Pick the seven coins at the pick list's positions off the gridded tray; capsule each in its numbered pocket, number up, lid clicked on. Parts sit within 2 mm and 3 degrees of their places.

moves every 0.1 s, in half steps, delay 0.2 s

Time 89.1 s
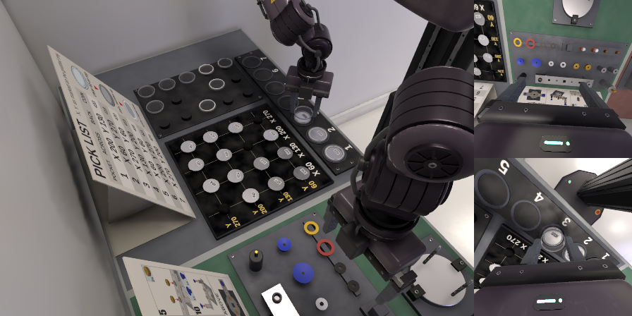C552 R543678429500600500596500471050e497576484 L542630303500600500548500412110e608534283

R501508501
R503516503
R503516503
R500512500
R501508501
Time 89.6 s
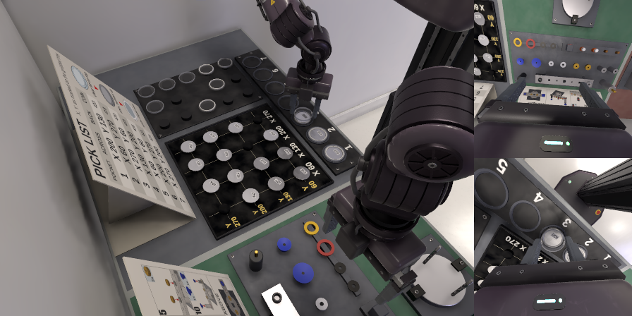C552 R543679429500600500596500471050e497577483 L542630303500600500548500412110e608534283

R501506501
R501508501
R501512501
R501514504
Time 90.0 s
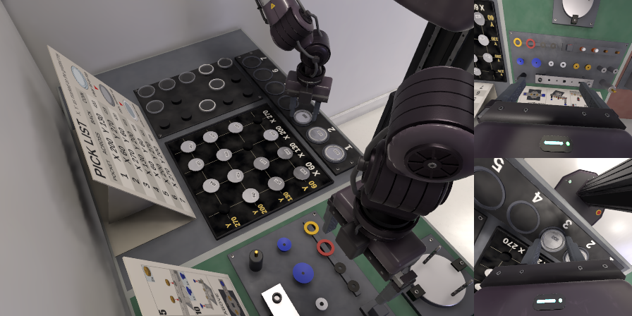C552 R543682429500600500596500471050e498578483 L542630303500600500548500412110e608534283

R501518504
R500520503
hold
hold
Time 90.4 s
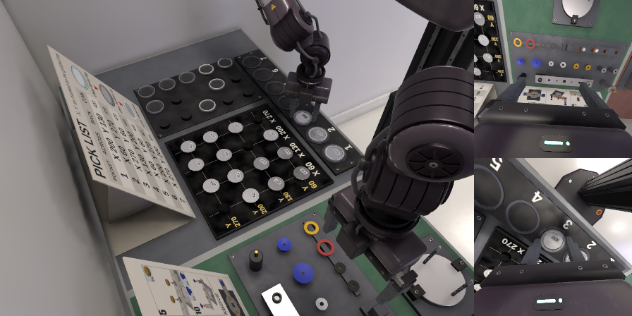C552 R543682429499600500596500472050e498578483 L542630304500600500548500412110e608534283

R500508503
R500500503500502500500e496498496
R500498503500508500500
R503498503500514500510
R503498503500512500500
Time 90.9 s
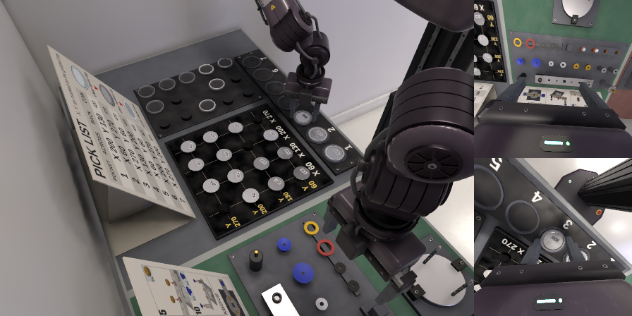C552 R543682429500600500596500471050e498578483 L542630303500600500548500412110e608535283

hold
R501500501
hold
hold
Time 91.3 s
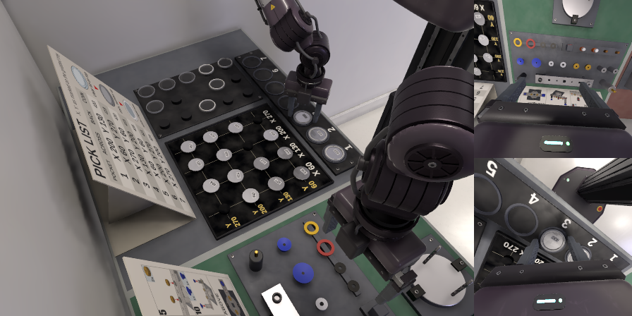C552 R543682429500600500593500464060e498578483 L542630304500600500548500412110e608534283

hold
hold
R501492501
R500484503
R488476508
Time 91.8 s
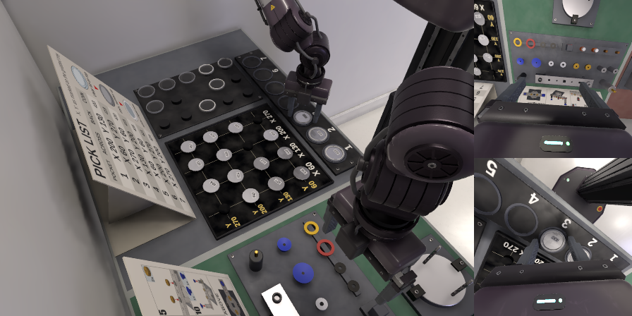C552 R543682429500600500593500464060e498578483 L542630303500600500548500412110e608534283

R475470518
R452472531500498500500
R434480540500496500500
R422488546
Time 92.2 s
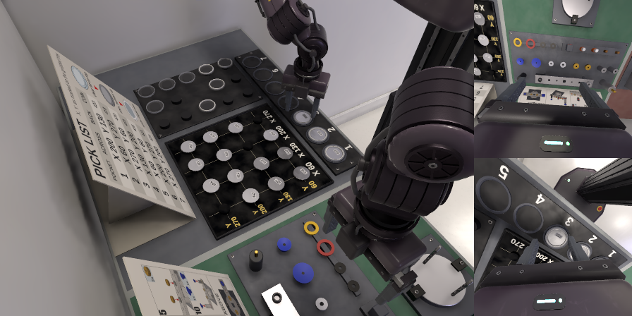C552 R540677430500600500593500464060e498574487 L542630303500600500548500412110e608534283

R418494547500498500500e511446550
R416498548500496500500e513452543
R418500547e517460542
R418500547500498500500e517468533
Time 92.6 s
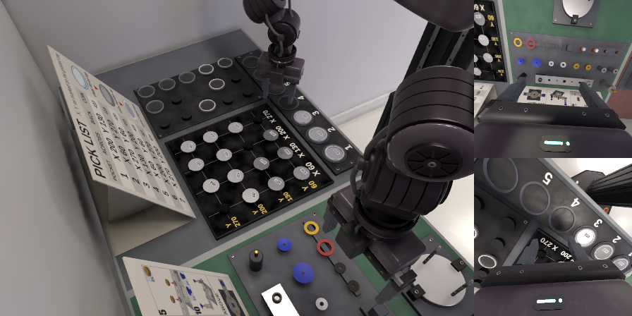C552 R523674440500600500594500466060e500562500 L542630304500600500548500412110e608534283

R418500547500496500500
R418500547
R419498545501498501500
R425498543
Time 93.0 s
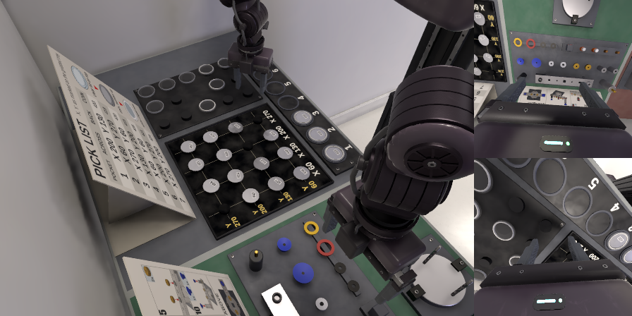C552 R505674451500600500595499469060e504554508 L542630304500600500548500412110e608534283

R435500539500498500500
R450502528
R464502520499498501500
R481502512
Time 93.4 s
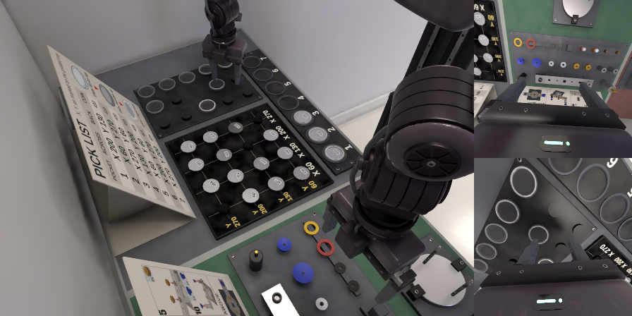C552 R488674460500600500595500470060e506552511 L542630304500600500548500412110e608534283

R494502505501500501500
hold
hold
hold
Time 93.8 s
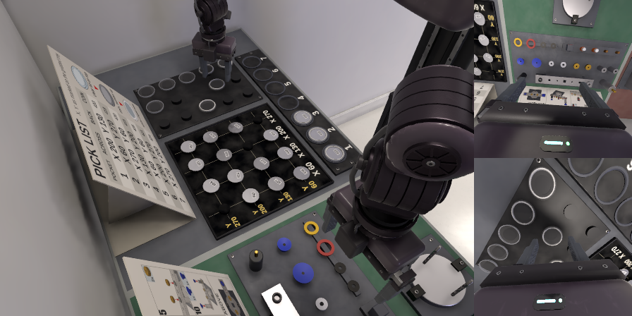C552 R482675463500600500596500471060e506551511 L542630304500600500548500412110e608534283

R501498501
R501500501
R500512500
R501524501
R503526500
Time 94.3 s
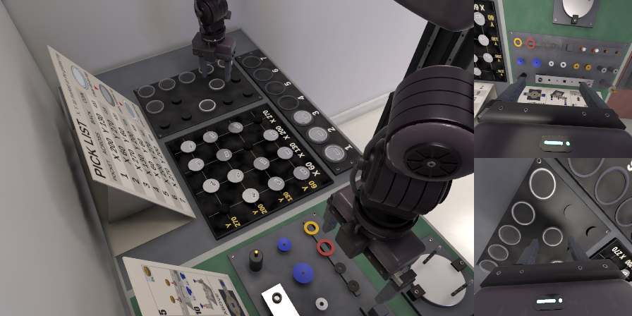C552 R482675464500600500596500471060e506552511 L542630304500600500548500412110e608534283

R503520500
R503510500
hold
hold
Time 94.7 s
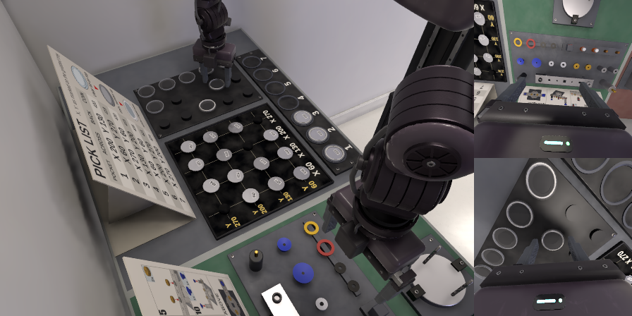C552 R482681463500600500596500471060e504554508 L542630304500600500548500412110e608534283

R503498500500500500480
hold
R500500500
hold
hold
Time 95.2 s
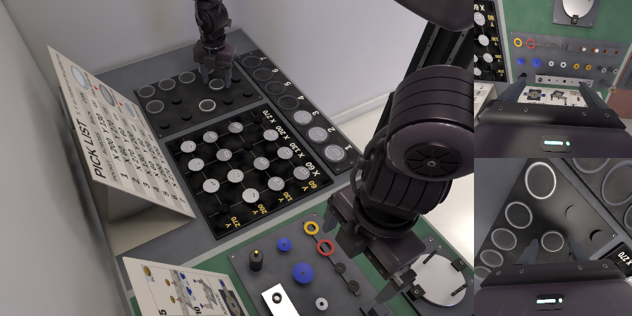C552 R482681464500600500596500471060e504554508 L542630304500600500548500412110e608534283

hold
hold
hold
R503500500500500500493
R503500500500500500504
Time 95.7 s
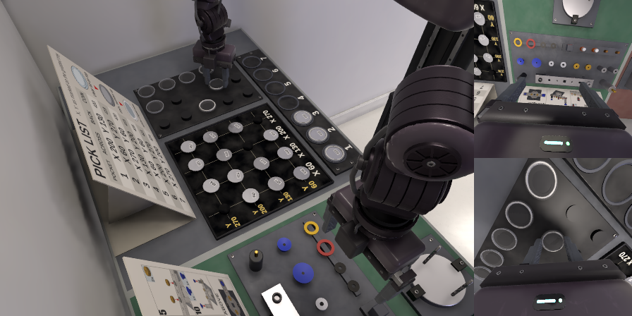C552 R482681464500600500596500471045e504554508 L542630304500600500548500412110e608534283

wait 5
R503492500
R506484500
R516476496
R534472490
R563474479
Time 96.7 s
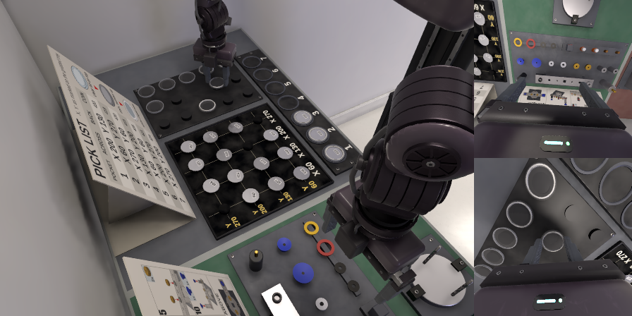C552 R483679463500600500596500471045e504554509 L542630304500600500548500412110e608534283

R587482470e504494507
R600490467e497502497
R603496464e495514491
R607500465e489520485
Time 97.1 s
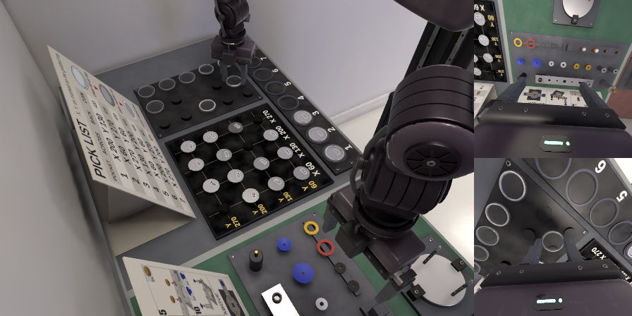C552 R498674458500600500596500471045e507552512 L542630304500600500548500412110e608534283

R604500465
R594502469
R586508472
R567514478
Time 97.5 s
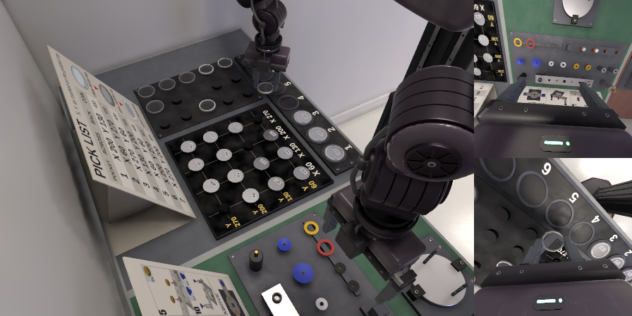C552 R521674450500600500596500471045e505556509 L542630304500600500548500412110e608534283

R547516486
R529512492
R514506498
hold
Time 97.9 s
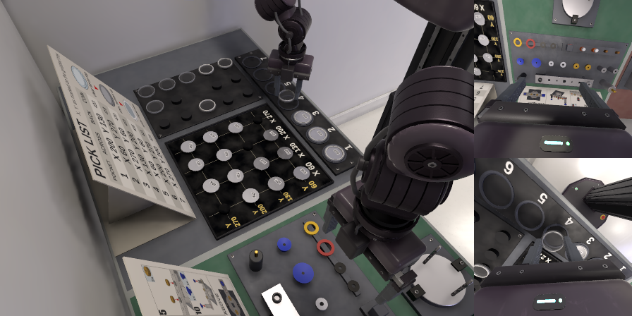C552 R533677445500600500596500471045e503563503 L542630304500600500548500412110e608534283

hold
hold
R501510501
R501520501
R501520501
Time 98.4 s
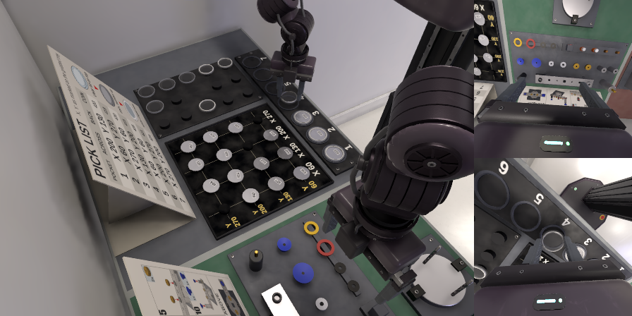C552 R534678445500600500596500471045e502565502 L542630304500600500548500412110e608534283

R501516501
R501510501
R501504501499500501510
hold
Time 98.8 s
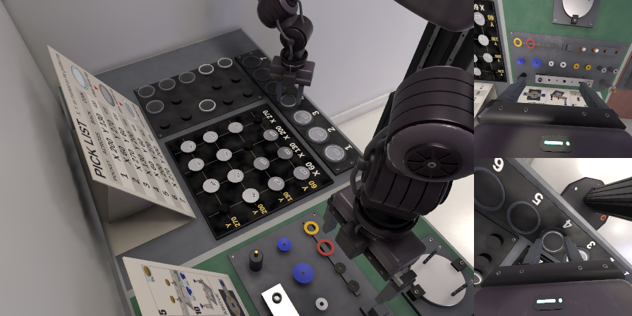C552 R534682445500600500596500471045e502567500 L542630304500600500548500412110e608534283

R501500501500500500500
hold
hold
hold
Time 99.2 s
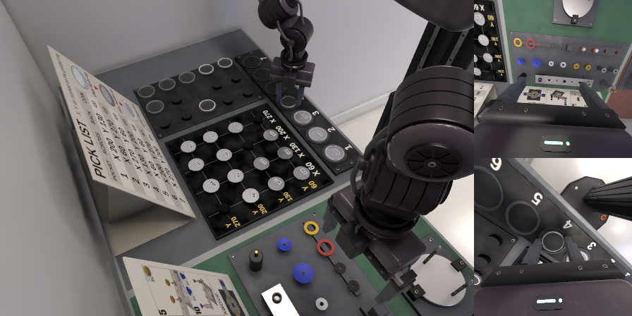C552 R534683445500600500596500471055e502567501 L542630304500600500548500412110e608534283

hold
hold
R501492501e493494496
R500482500
R495474489500502500500
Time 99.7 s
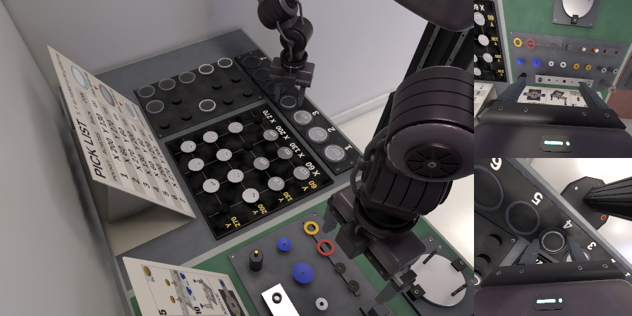C552 R534683445500600500596500471055e502567500 L542630304500600500548500412110e608534283

R485470473500504500497
R473472448500508500500
R461476427500512500500
R453486415501512499500
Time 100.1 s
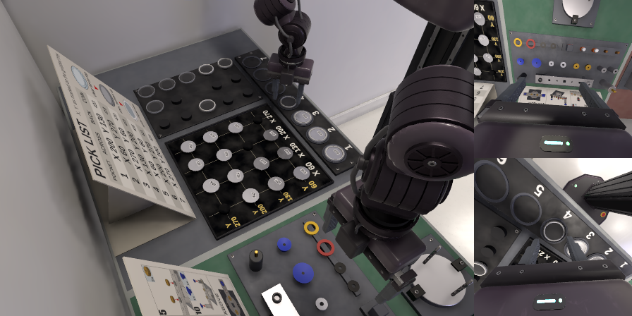C552 R532677440500600499595500469055e501565500 L542630304500600500548500412110e608535283

R451494412503512500500e469520417
R452496411501514501500e474518417
R452498411499514501500e480514423
R453498412500514500500e484512424
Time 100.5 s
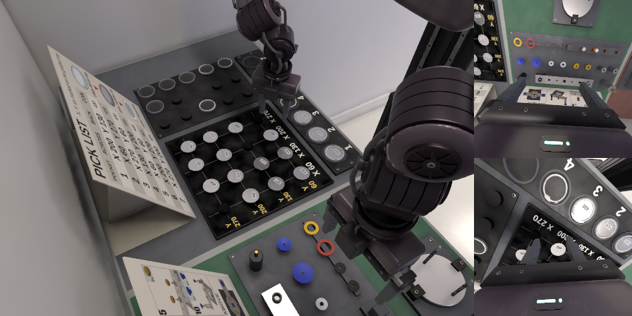C552 R520674421500600500592500460052e494570485 L542630303500600500548500412110e608534283

R452498414500514500500e490512422
R451498412500512500500e493508422
R452500414500512500500e497508423
R456500418499512501500e501506428
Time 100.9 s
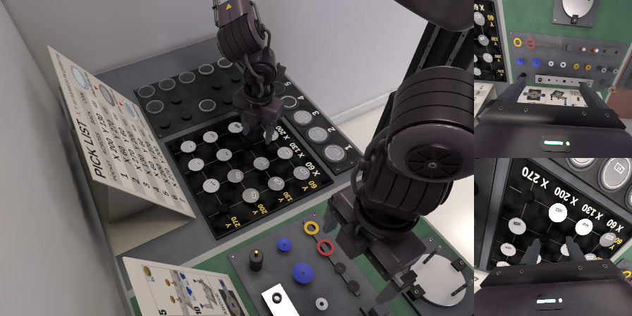C552 R509674401500600500587500450052e491573468 L542630304500600500548500412110e608534283

R461504429499512501500
R471508448499508501500
R479510465500506500500
R488508481
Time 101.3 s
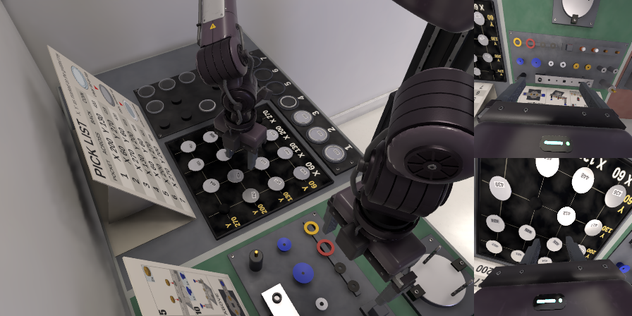C552 R499675384500600500582500442052e491574452 L542630303500600500548500412110e608534283

R496506493499502501500
R500502500
hold
hold
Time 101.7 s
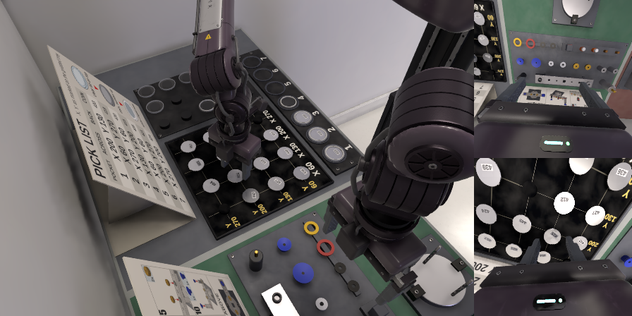C552 R497677380500600500580500440052e492575447 L542630303500600500548500412110e608534283

hold
hold
R500498503
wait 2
R500512506
R500526506
R501528504
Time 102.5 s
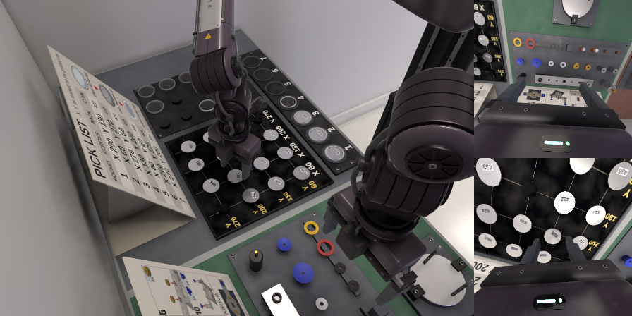C552 R497677380500600500580500440052e492575447 L542630303500600500548500412110e608534283

R501522501
R501512501
hold
hold
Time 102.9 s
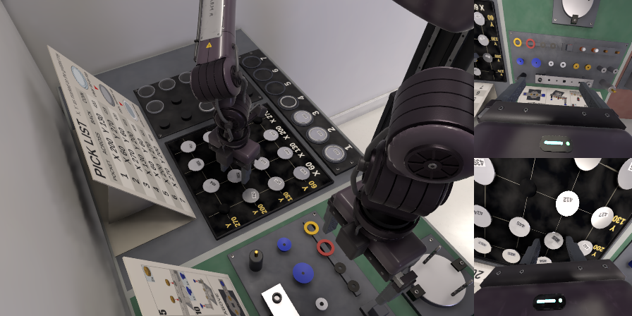C552 R497682380500600500580500440052e493578446 L542630303500600500548500412110e608534283

R501498504500500500481
hold
R501500501
hold
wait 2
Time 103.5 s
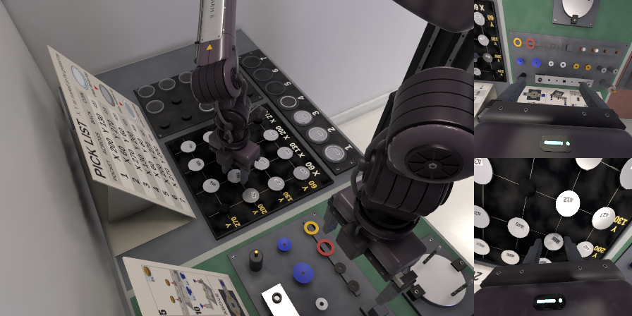C552 R496683380500600500580500440040e494578446 L542630303500600500548500412110e608534283

R500500503500500500493
R500500503500500500504
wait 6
R501492504
R503482506
R508472514500498500500
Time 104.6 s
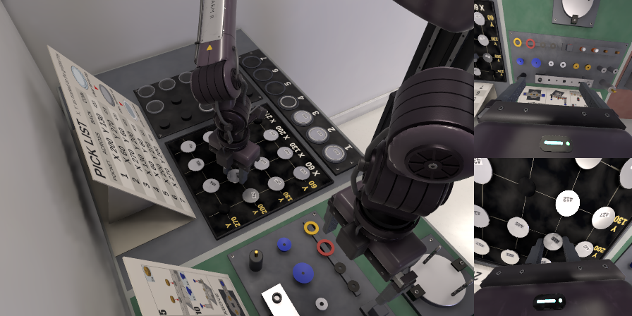C552 R496683380500600500580500440039e494578445 L542630303500600500548500412110e608534283

R517466530500494500500
R532468555499492499500e486482549
R541476576499490499500e487482565
R548484589500486500500e493486572
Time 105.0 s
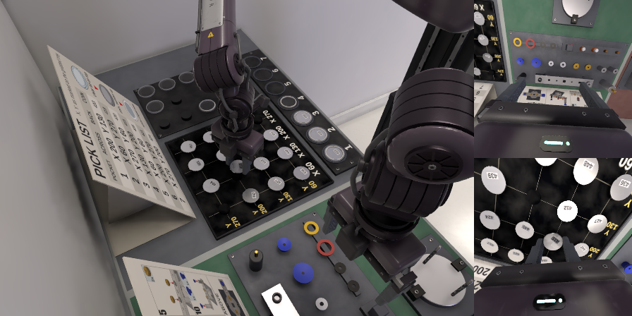C552 R499677384500600500582500443039e492576450 L542630303500600500548500412110e608534283

R551492592500486500500e500490571
R552498591500486500500
R552500591500486500500
R552500591501486499500
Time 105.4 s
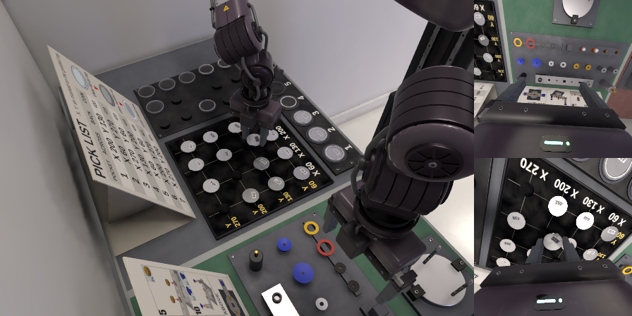C552 R510674404500600500587500451039e490572466 L542630304500600500548500412110e608534283

R551500592501486499500
R551500592500486500500e517480571
R551500589500486500500e522478570
R547502582500488500500e526478566
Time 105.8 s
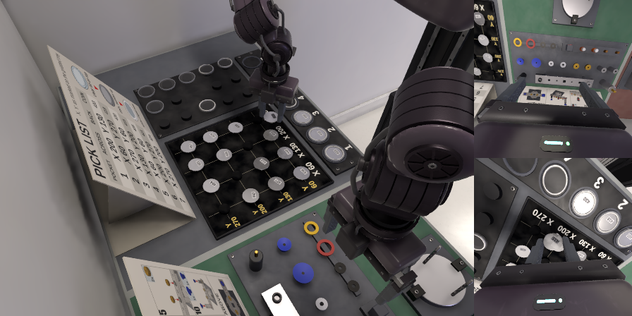C552 R522674424500600500592500461039e494570483 L542630303500600500548500412110e608534283

R541508574500490500500e525478559
R532512558500492500500
R524514540500494500500
R513510523500496500500
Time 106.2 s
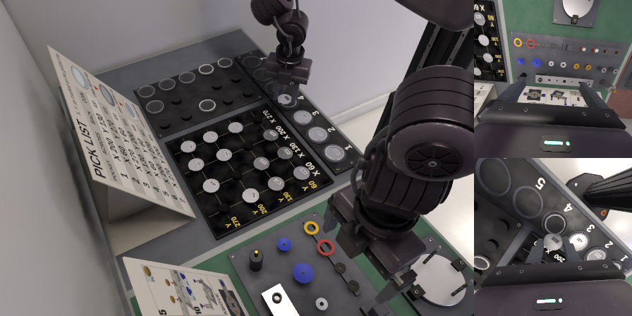C552 R531675441500600500595500469039e499565498 L542630304500600500548500412110e608534283

R507506510
R504502504
R503500503
hold
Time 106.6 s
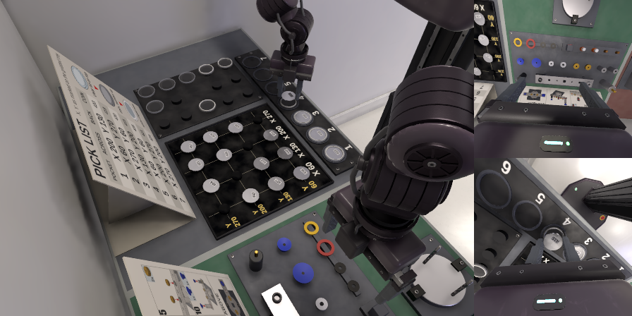C552 R534677445500600500596500472039e502564502 L542630304500600500548500412110e608534283

hold
hold
hold
R501500499
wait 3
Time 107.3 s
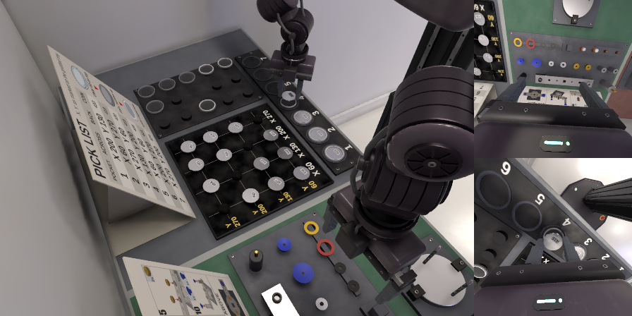C552 R534677445500600500596500472039e502564502 L542630304500600500548500412110e608534283

R501510501
R501518501
R501518501
R503514500
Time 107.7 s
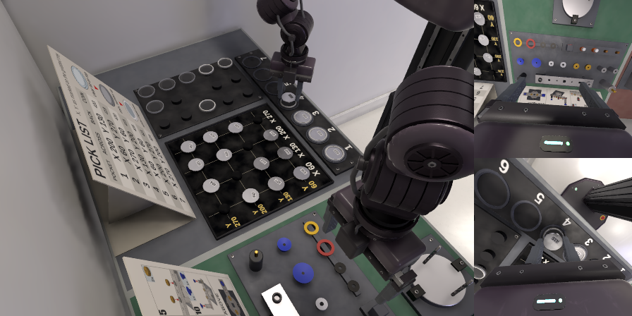C552 R534679445500600501596500472039e502565501 L542630304500600500548500412110e608534283

R503508500
R501504501
hold
R501500501500500500510
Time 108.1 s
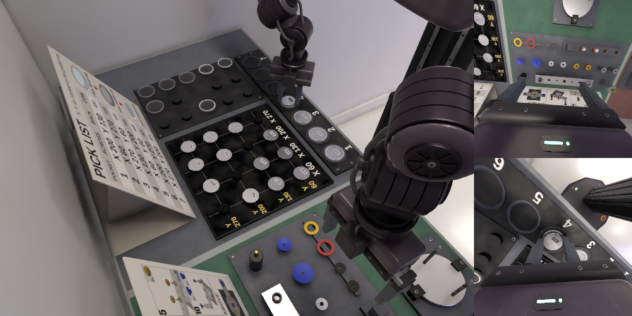C552 R534682445500600500596500472039e502567500 L542630304500600500548500412110e608534283

hold
hold
hold
hold
hold
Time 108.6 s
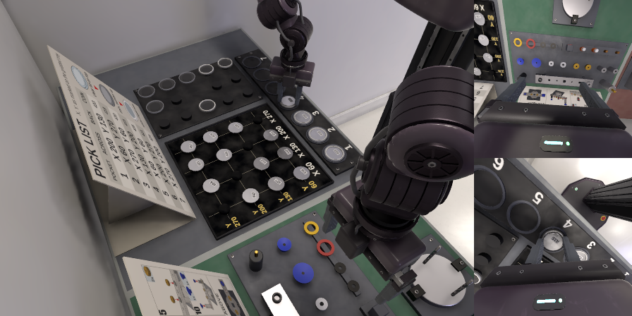C552 R534682445500600500596500472039e502567500 L542630304500600500548500412110e608534283

hold
hold
R501492501
R500484503
R490476507
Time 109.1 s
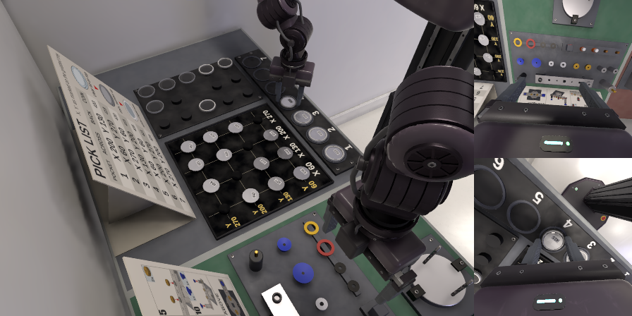C552 R534682445500600500596500472049e502567500 L542630304500600500548500412110e608534283

R476470512500500500516
R448474521
R427482530
R415488533
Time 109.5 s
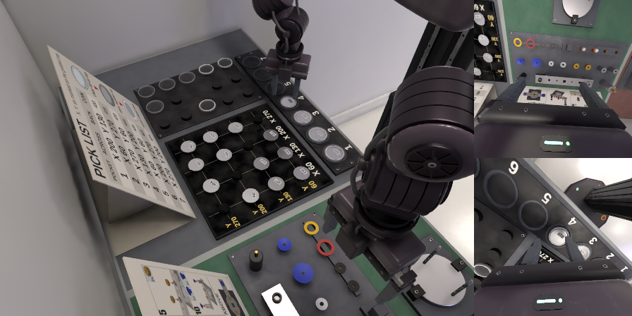C552 R530676446500600500596500472049e503563504 L542630304500600500548500412110e608534283

R411494534
R408498534
R411500534
R413500532
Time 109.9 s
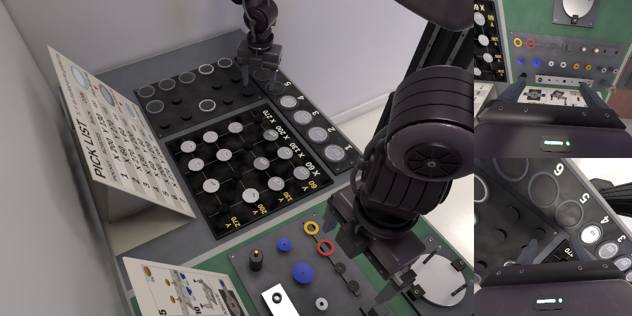C552 R510674454500600500596500472065e506555510 L542630304500600500548500412110e608534283

R411498534e496486501
R411498534e492492494
R411498534e489494491
R413498532
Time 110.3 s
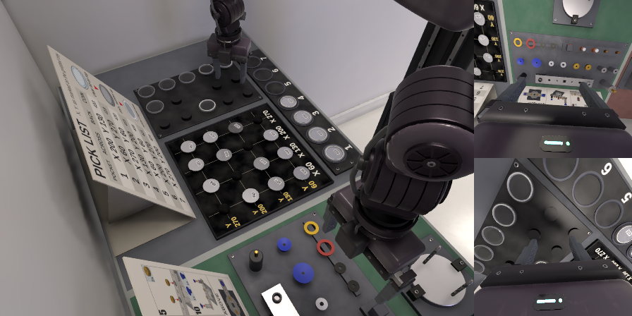C552 R490674462500600500596500472065e507551512 L542630304500600500548500412110e608534283

R413500532
R420500531
R430502527
R447504519
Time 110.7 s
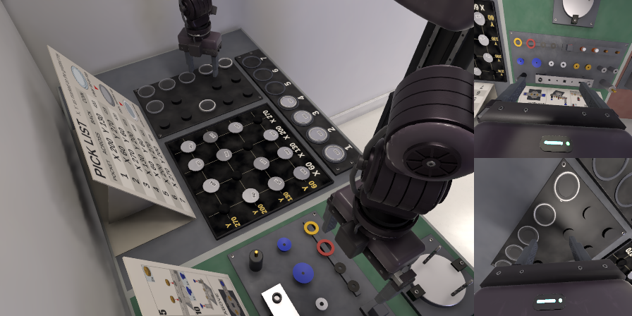C552 R470674469500600500596500472065e505551510 L542630304500600500548500412110e608534283

R463506513
R480506508
R493504504499502501500
hold
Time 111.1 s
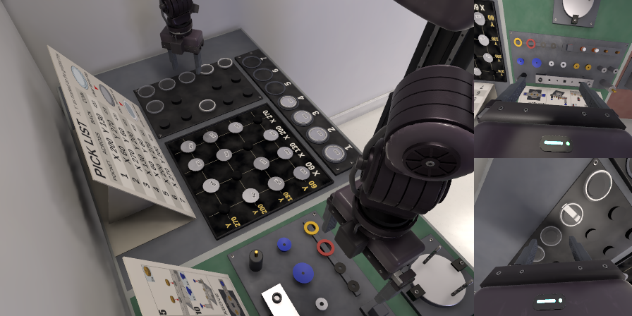C552 R459676474500600500596500472065e501553506 L542630304500600500548500412110e608534283

R501498501
hold
hold
hold
hold
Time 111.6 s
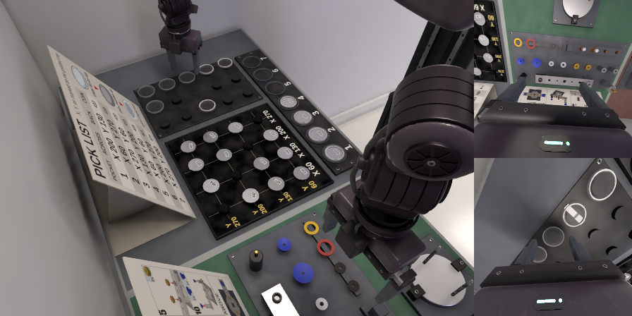C552 R458676474500600500596500471065e501553505 L542630304500600500548500412110e608534283

R504498499
hold
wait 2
R503512497
R503524497
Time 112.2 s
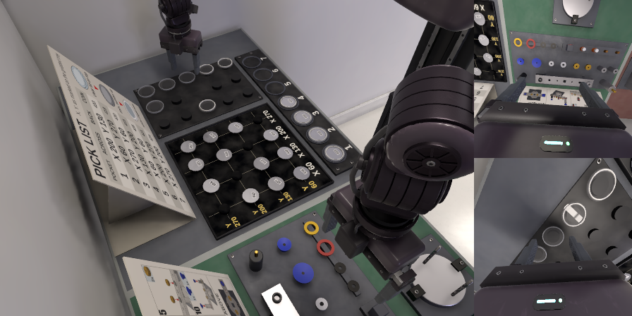C552 R458676474500600500596500471065e501553505 L542630304500600500548500412110e608534283

R504526499
R503520500
R503510500
hold
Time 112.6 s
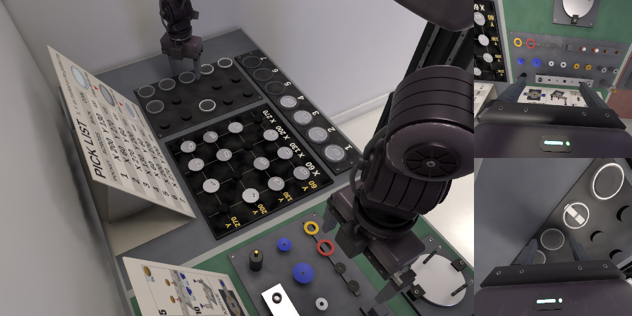C552 R459681473500600500596500471065e500556503 L542630304500600500548500412110e608534283

hold
R503498500500500500478
R503500500
hold
hold
